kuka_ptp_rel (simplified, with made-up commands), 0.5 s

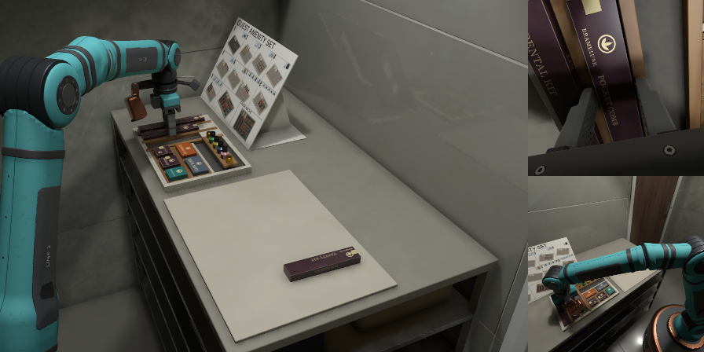R joints -59 21 86 0 73 -128, 471 685 37, 0 0 -100, 12 -99 0, 40. Camera 311 -718 744, 26 81 -53, 95 -31 1

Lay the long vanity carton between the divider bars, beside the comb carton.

PTP_REL {A1 0.53, A2 -1.05, A3 -0.93, A4 0.04, A5 2.05, A6 1.93}
GRIP(40.0)
